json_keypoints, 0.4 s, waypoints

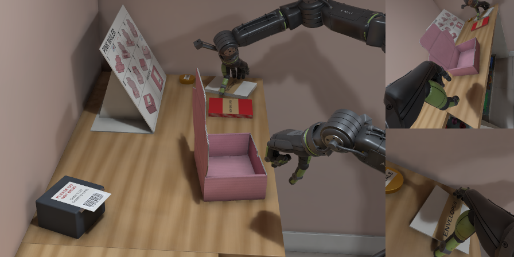R 472 -558 12, 0 0 -100, -44 -90 0, 96, tips 15 -28 114, 21 121 114, 4 122 115, -12 123 112, -29 118 91. L 458 240 176, 12 -18 -98, -54 82 -22, 26, tips 15 -18 125, 15 -75 125, 6 -43 74, -10 -40 66, -21 -39 59. Base. Camera 748 1318 872, -7 -87 -48, -100 7 3
{"right": {"points": [471.9, -558.0, 132.1, 497.2, -506.4, 11.8, 446.1, -610.5, 12.3], "thumb": [15.0, -27.7, 114.0], "index": [21.1, 121.1, 114.1], "middle": [4.3, 121.7, 115.5], "ring": [-12.4, 122.6, 111.8], "little": [-28.5, 118.3, 91.1]}, "left": {"points": [443.1, 261.7, 292.7, 445.3, 259.2, 170.6, 470.1, 221.6, 180.5], "thumb": [15.0, -18.1, 124.5], "index": [15.2, -75.1, 125.2], "middle": [6.3, -43.5, 73.8], "ring": [-9.8, -39.9, 66.1], "little": [-21.0, -38.7, 59.4]}, "base": [0.0, 0.0, 0.000]}

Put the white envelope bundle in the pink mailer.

{"right": {"points": [471.7, -558.2, 122.1, 496.9, -506.2, 2.0, 446.4, -610.7, 2.2], "thumb": [14.8, -27.8, 113.9], "index": [21.1, 120.1, 114.8], "middle": [4.4, 121.7, 115.4], "ring": [-12.3, 122.4, 111.2], "little": [-28.4, 118.6, 91.4]}, "left": {"points": [443.6, 262.7, 291.9, 445.8, 260.1, 169.7, 470.7, 222.3, 179.8], "thumb": [14.6, -17.7, 124.5], "index": [16.0, -75.3, 125.0], "middle": [6.3, -43.1, 73.4], "ring": [-9.9, -40.5, 65.1], "little": [-20.7, -38.8, 59.4]}, "base": [0.0, -0.2, -0.001]}
